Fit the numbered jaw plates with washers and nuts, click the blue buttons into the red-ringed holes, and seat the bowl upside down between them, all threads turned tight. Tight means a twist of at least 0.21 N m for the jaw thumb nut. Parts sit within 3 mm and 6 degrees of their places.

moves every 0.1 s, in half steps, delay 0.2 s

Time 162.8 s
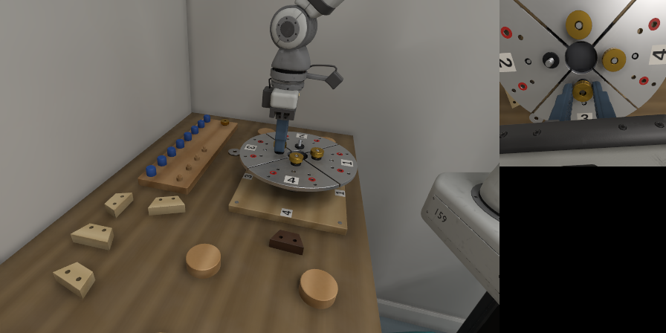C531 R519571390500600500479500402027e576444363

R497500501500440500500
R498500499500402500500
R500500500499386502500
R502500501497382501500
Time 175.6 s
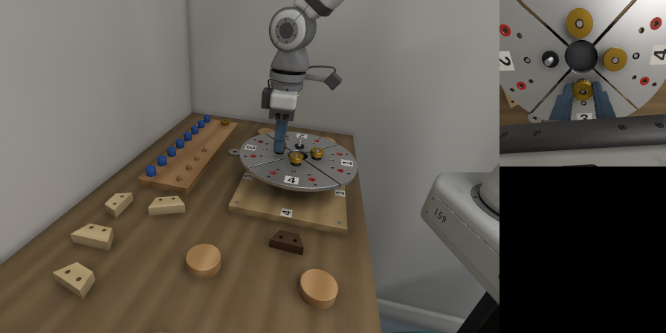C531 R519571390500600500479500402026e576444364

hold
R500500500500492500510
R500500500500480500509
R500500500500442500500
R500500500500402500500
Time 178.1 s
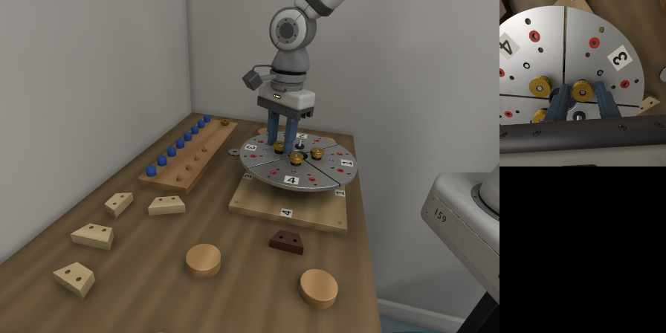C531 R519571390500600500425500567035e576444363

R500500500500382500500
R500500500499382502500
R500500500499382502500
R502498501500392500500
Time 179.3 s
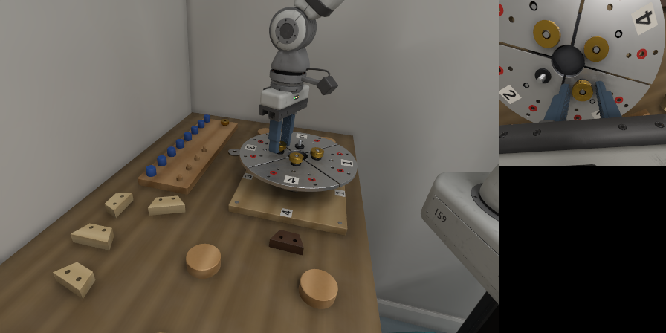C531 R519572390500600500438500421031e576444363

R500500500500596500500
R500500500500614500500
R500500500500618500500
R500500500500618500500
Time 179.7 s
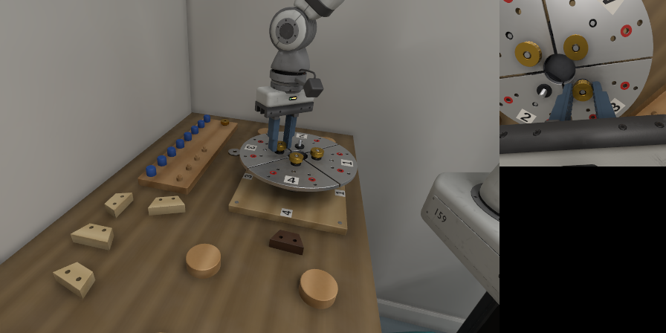C531 R519572390500600500407500463026e576444364

R500500500500618500500
R500500500500618500500
R500500500500618500500
R498500499501616498500
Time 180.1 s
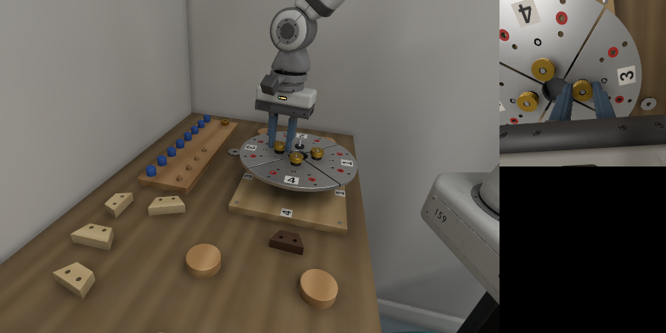C531 R519572390499600500413500549026e576444364

R498500499499616497500
R498500499500618500500
R498500499500618500500
R497500501500618500500
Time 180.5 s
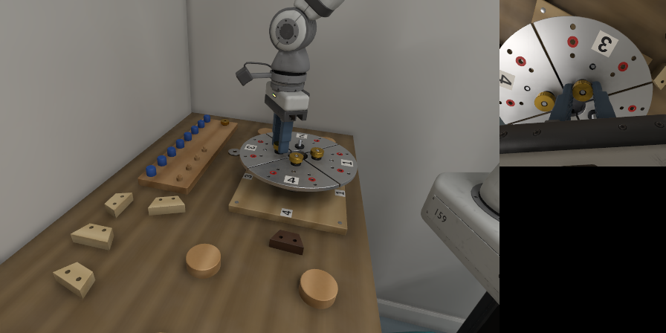C531 R519572390500600500482500598026e576445363

R499500502500618500500
R499500502500618500500
R499500502500618500500
R499500502500616500500
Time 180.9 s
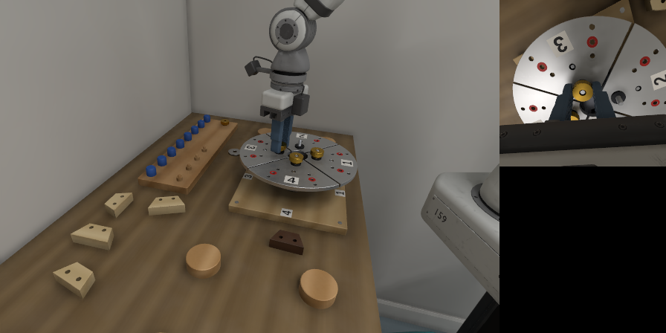C531 R519572390500600500565500576026e575445364

R499500502500616500500
R499500502501618498500
R499500502501618498500
R499500502501618498500
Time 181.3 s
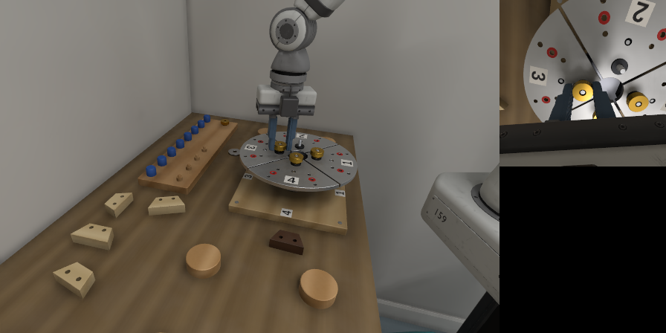C531 R519572390500600499600500497026e576445364

R499500502501618498500
R500500500501618498500
R500500500501616498500
R500500500500616500500
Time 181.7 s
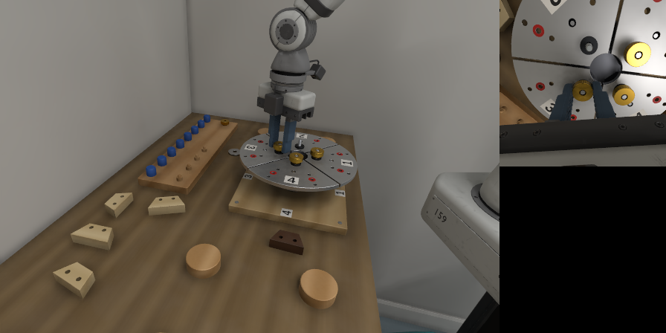C531 R519572390500600500561500420026e575445364

R500500500500610500500
R500500500500570500500
hold
hold
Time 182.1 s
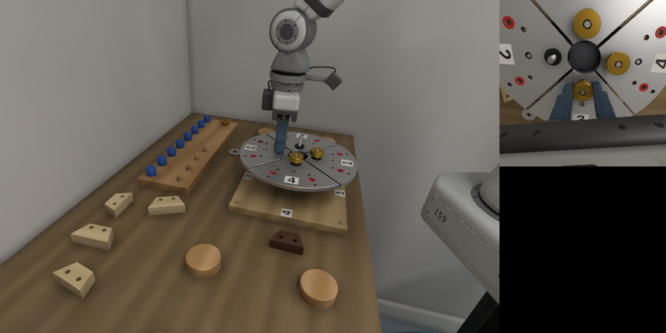C531 R519572390500600500484500401026e575445364

hold
R500500500500494500510
R500500500500480500509
R500500500500442500500
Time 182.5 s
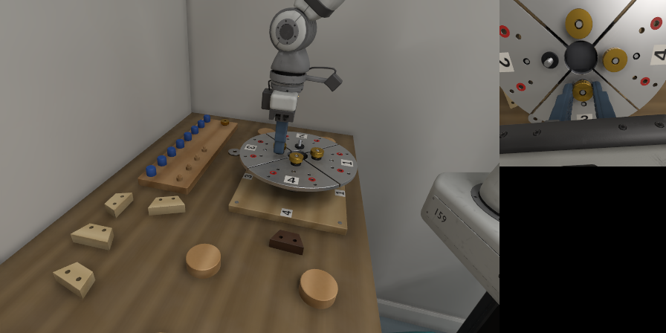C531 R519572390500600500481500402026e576445364

R500498500500404500500
R500498500500386500500
R500500500500384500500
R500500500500384500500
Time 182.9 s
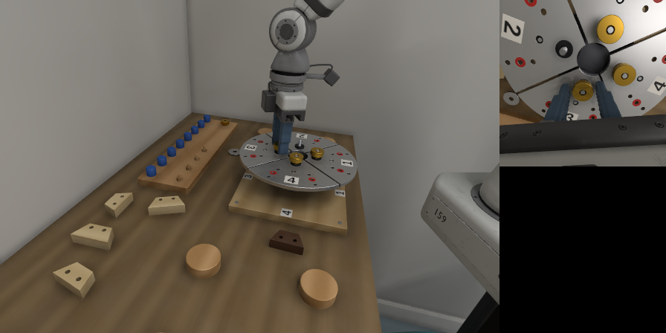C531 R519572390500600500532500405035e576445364

R500500500500384500500
R500500500499384502500
R500500500499384502500
R500500500500384500500
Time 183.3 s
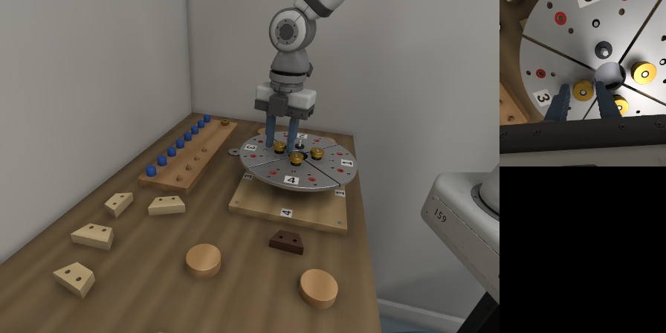C531 R519572390500600500593500464035e575445363

R500500500500384500500
R500500500500384500500
R502498501500384500500
R502498501500384500500
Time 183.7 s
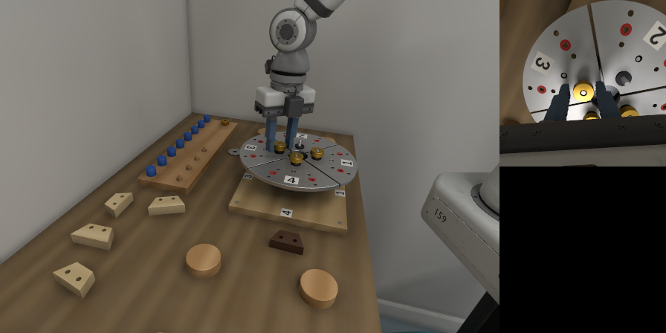C531 R519572390499600500587501549035e575445364

R500500500500384500500
R500500500500382500500
R500500500500382500500
R500500500500384500500
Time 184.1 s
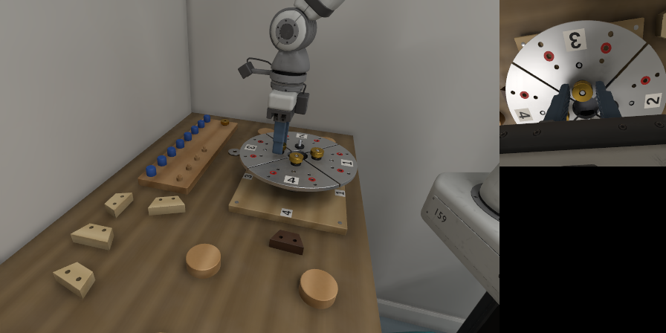C531 R519572390500600500518500598035e576445364

R500500500500384500500
R500500500500384500500
R500498500500384500500
R500498500499384502500
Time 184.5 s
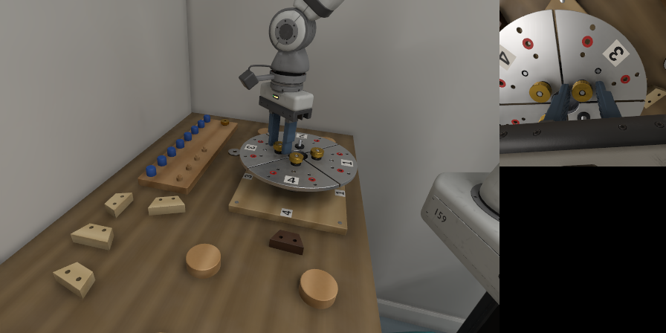C531 R519572390500600500435500576035e575445364

R500500500499384502500
R500500500500384500500
R500500500500384500500
R500500500500384500500
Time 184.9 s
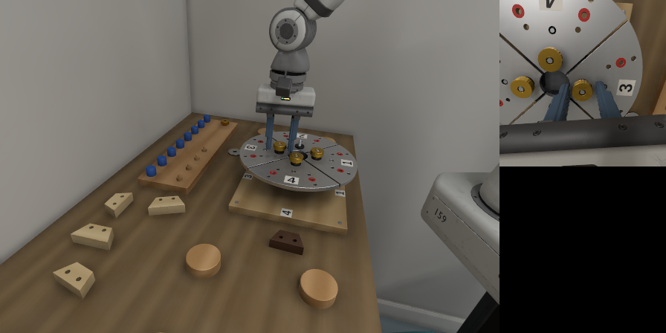C531 R519572390500600500400500499035e576445364

R500500500499392502500
R500500500499432502500
R500500500500476500500
hold
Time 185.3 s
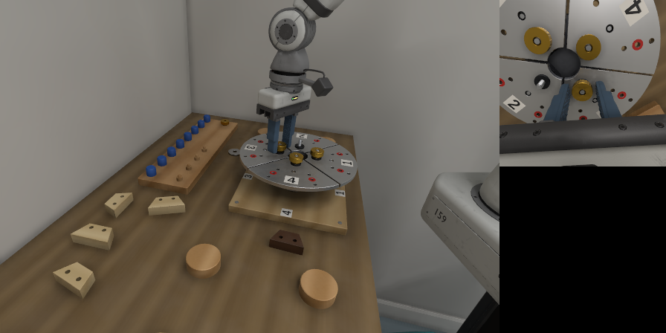C531 R519572390500600500431500427035e575445364

hold
R500498500500508500465
R502498501500520500500
R500500500500552500500
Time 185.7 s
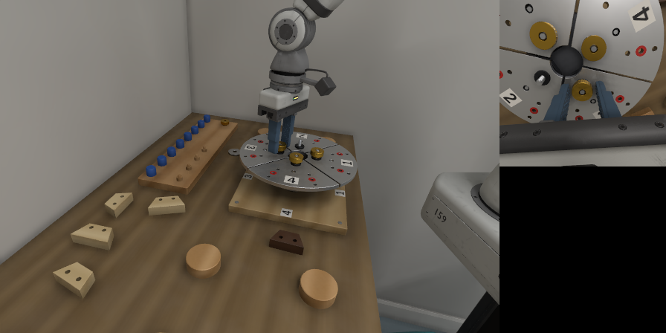C531 R519572390500600500434500425035e575445364

R500500500500586500500
R500500500500600500500
R500500500500602500500
R500500500501604498500
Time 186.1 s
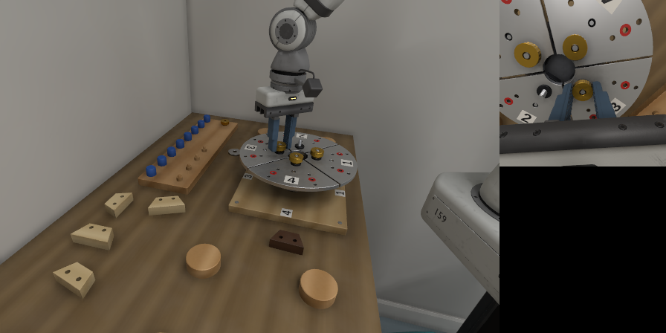C531 R519572390500600500407500463027e575445364

R500500500501604498500
R498500499501602498500
R498500499500602500500
R498500499500604500500
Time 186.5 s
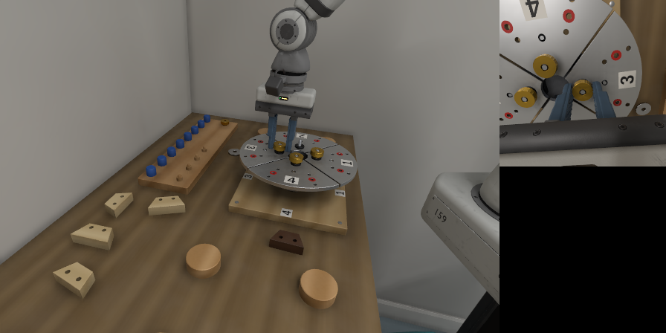C531 R519572390500600500408500539027e576445364

R498500499500604500500
R498500499500604500500
R498500499500604500500
R498500499500602500500
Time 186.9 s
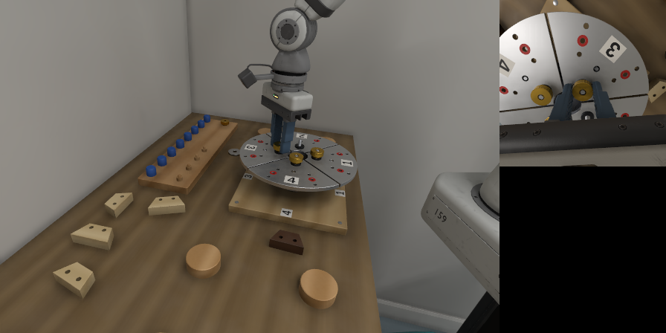C531 R519572390500600500462500592027e576445364

R497500501500602500500
R497500501500604500500
R497500501500604500500
R499500502500604500500
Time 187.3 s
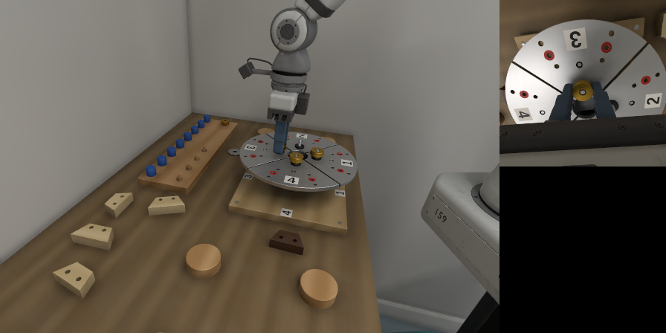C531 R519572390499600500538500593027e576444364

R499500502500602500500
R499500502498602499500
R499500502498604499500
R499500502501604498500
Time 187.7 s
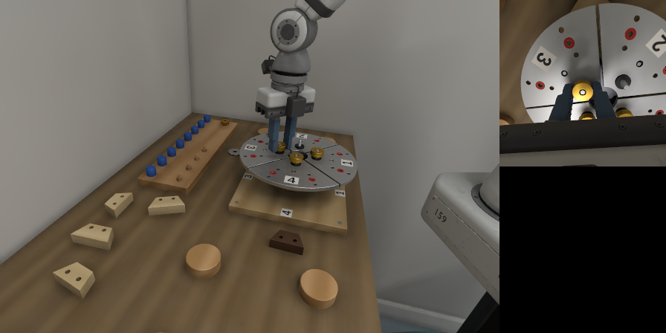C531 R519572390499600500592501539027e576444364

R499500502501600498500
R499500502501586498500
R499500502500570500500
R499500502500554500500
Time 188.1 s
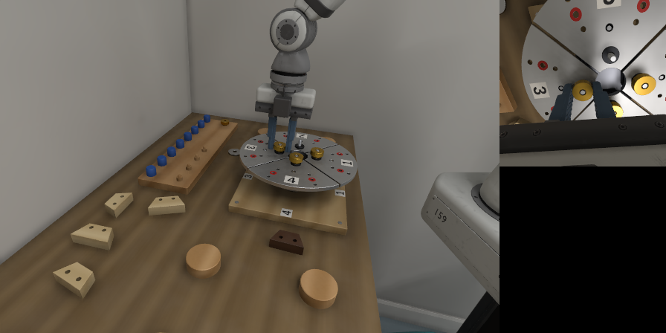C531 R519572390500600500594500465027e576445364

R499500502500540500500
R500500500500528500500
R500500500500520500500
hold
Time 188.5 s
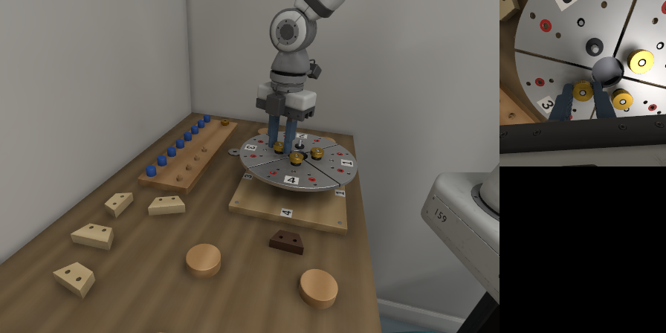C531 R519572390500600500576500435027e575445364

hold
R500500500500512500500
R500500500500522500500
R500500500500520500500
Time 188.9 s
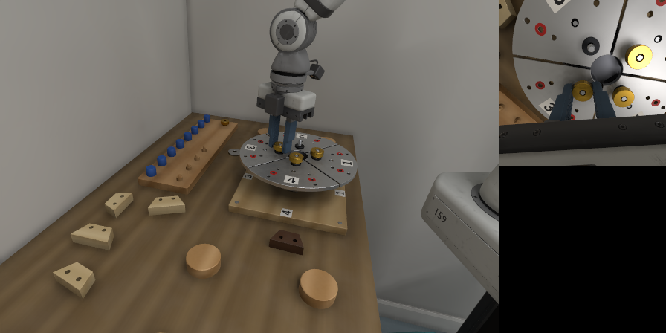C531 R519572390500600500571500430027e575445364

R500500500500516500500
R500500500500510500500
R500500500500506500500
R500500500500504500500
